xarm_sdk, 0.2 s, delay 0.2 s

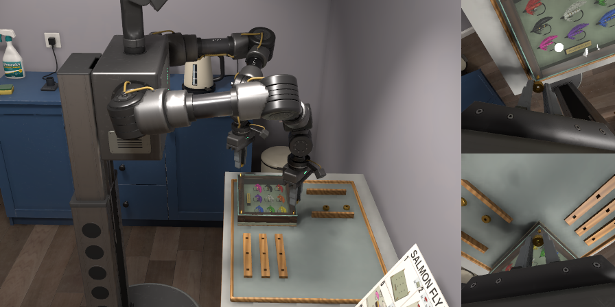R 539 -109 923, 0 0 -100, -57 -82 0, 21. L 373 121 924, 0 0 -100, -59 -81 0, 21. Base. Camera 290 -1491 1850, 3 88 -48, 100 -2 1
right.set_servo_cartesian([538.7, -109.4, 923.4, -179.9, 0.0, -34.6])
right.set_gripper_position(160)
left.set_servo_cartesian([373.1, 120.6, 923.6, -179.9, 0.1, -36.1])
left.set_gripper_position(160)
base.move(0.0, 0.0, 0.0)

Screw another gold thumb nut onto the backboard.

right.set_servo_cartesian([536.4, -109.7, 923.0, -179.9, -0.1, -32.9])
right.set_gripper_position(0)
left.set_servo_cartesian([373.2, 120.3, 923.7, -179.9, 0.1, -36.1])
left.set_gripper_position(3)
